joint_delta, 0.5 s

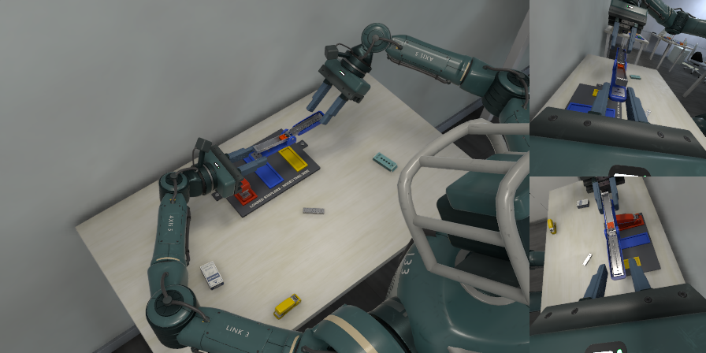R joints 85 42 -76 74 -58 74 -61, 561 -137 166, 1 71 -71, 100 -1 0, 38. L joints 76 34 -88 66 -15 58 -95, 564 39 136, -3 -98 -18, -100 3 1, 28. Torso joints 256. Base. Camera -68 467 1124, 47 -34 -81, -59 -81 -1

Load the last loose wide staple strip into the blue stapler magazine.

R566489465509442551564500 L498501501500501500498495 B500500500
